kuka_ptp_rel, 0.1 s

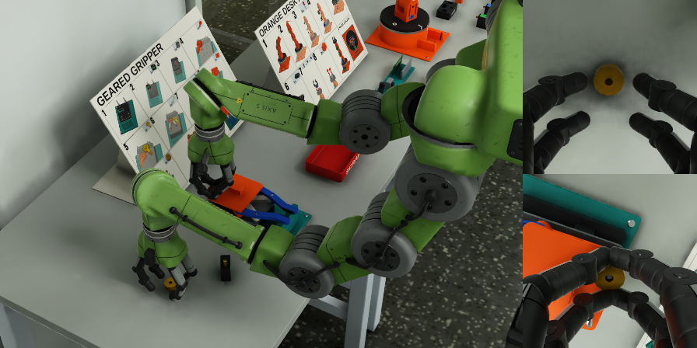R joints -21 34 17 54 131 132 133, 597 3 938, 0 0 -100, 94 34 0, 0, tips 19 -4 145, 18 4 146, -18 4 145, -18 -2 144. L joints 4 21 13 71 132 132 130, 571 231 878, 1 -1 -100, -100 -3 -1, 34, tips 19 25 147, 18 -25 147, -18 -24 147, -18 25 146. Torso joints 779. Base. Camera -109 1068 2130, 36 -65 -67, -88 -48 0

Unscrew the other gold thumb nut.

R: PTP_REL {A1 0.04, A2 -0.56, A3 1.41, A4 -1.06, A5 0.26, A6 -0.42, A7 -12.70}
L: PTP_REL {A1 0.07, A2 -0.61, A3 1.80, A4 0.45, A5 -2.03, A6 2.95, A7 -3.60}
L: GRIP(34.3)
